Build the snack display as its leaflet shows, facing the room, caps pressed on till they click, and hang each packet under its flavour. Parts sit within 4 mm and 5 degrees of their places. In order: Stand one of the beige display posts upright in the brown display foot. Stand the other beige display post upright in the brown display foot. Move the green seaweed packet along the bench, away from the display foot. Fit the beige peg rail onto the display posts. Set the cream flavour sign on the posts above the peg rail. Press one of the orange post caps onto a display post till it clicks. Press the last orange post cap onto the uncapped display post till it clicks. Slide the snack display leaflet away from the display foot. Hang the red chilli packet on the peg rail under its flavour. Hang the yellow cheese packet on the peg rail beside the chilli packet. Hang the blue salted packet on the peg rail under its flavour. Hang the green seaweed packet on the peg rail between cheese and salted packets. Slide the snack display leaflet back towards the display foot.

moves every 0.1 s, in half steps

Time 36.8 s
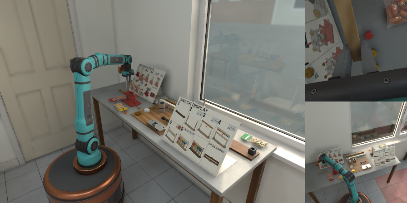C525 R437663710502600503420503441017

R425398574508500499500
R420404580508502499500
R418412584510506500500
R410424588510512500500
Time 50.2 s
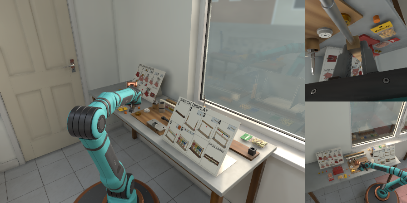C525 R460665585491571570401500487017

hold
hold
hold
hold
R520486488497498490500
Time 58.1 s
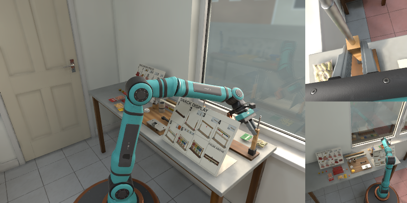C525 R637658478543571444421500439027

R500498500500500500540
R497498500500500500540
R497498500500500500540
R497498500500500500531
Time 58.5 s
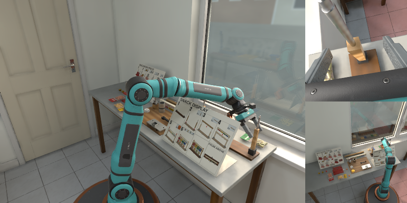C525 R637658478543571444421500439098

hold
hold
R494488505
R484470518
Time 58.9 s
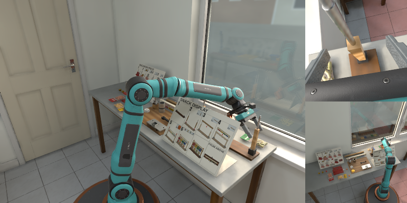C525 R637658478543571444421500439098

R478458529502506497500
R476452535509514492500
R481460535518524486500
R486468537524534480500
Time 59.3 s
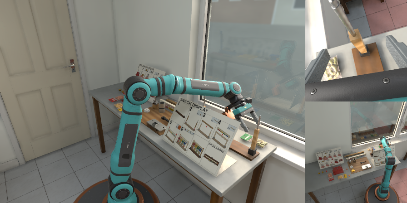C525 R633651484542572445416507446098

R493474536529540479500
R497482536530542478500
R503488533530544477500
R503492532528544477500
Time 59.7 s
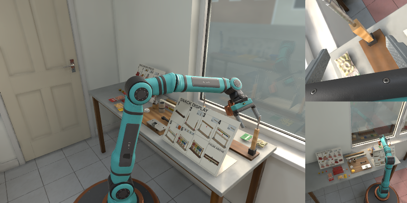C525 R633649489538576447408525469098

R506496530527546478500
R506496529527546479500
R508500528527546479500
R510502528527546480500
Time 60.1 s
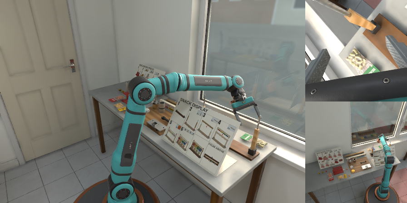C525 R635649494534580450408538498098

R510504527527548480500
R510504524526548480500
R510506523526548481500
R508508523525548481500
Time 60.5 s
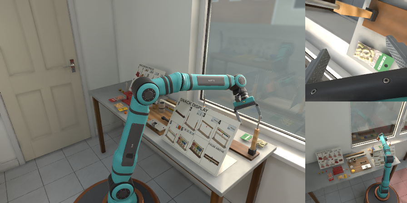C525 R636650498530583453416546528098

R510508522524548481500
R510508522523548481500
R510510522524550482500
R511510522524550481500
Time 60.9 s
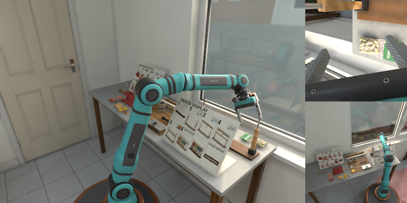C525 R638652502527586457432549555098

R510510520523550481500
R510512520521550481500
R511512521522550482500
R512514520521550483500
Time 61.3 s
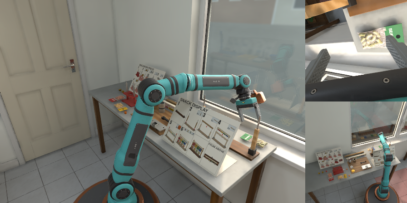C525 R640654505524589460455546577098

R511514519521550482500
R512516520520550483500
R511514520520550483500
R513516519520552483500
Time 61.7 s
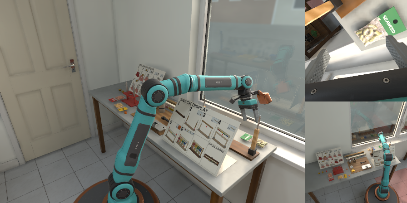C525 R642657508522591464483540590098

R512518519520552484500
R512518518520552485500
R511520519521552483500
R512518518522552484500
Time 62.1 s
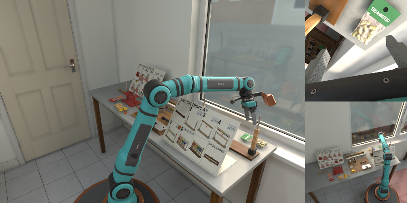C525 R645660511520593469513529595098

R514520519521552484500
R513522518520552486500
R513524519519552487500
R513526519519552487500
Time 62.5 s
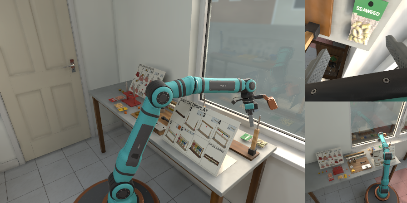C525 R647664514519595473542517589098

R511526517519552488500
R511528517520552490500
R508534514520550490500
R507540510517546493500
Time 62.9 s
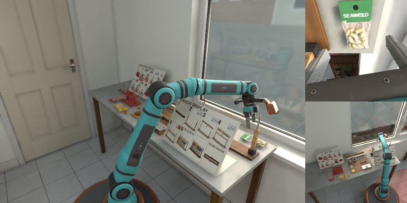C525 R649669517518596478566505575098

R507552505513536494500
R507566499
R506570494504510498500
R503564494
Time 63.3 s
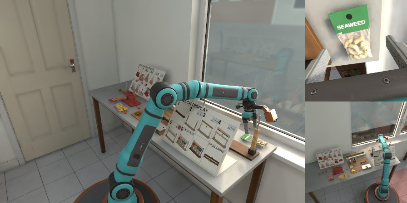C525 R650679517517597480575500566098

R501544496
R500524497
hold
hold
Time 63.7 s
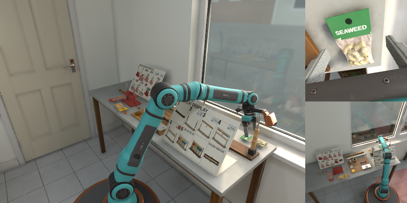C525 R651684516517597481575500566098

hold
E500502
E500518
E500547
E500581
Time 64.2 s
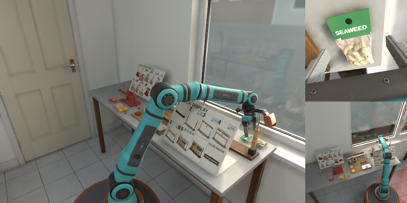C525 R651684516517597481575500566098

E500608
E500619
E500611
E500584
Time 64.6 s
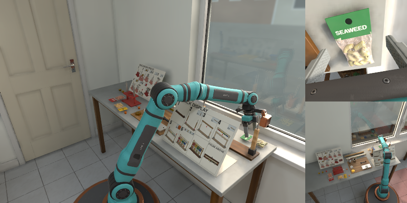C525 R651684516517597481575500566098

hold
hold
hold
hold
hold
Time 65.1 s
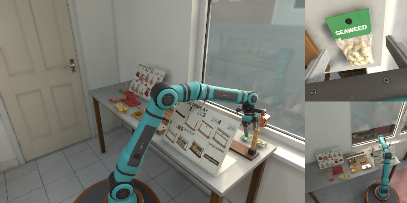C525 R651684516517597481575500566098

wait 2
R495512496
R492528493
R494538492
R498542493
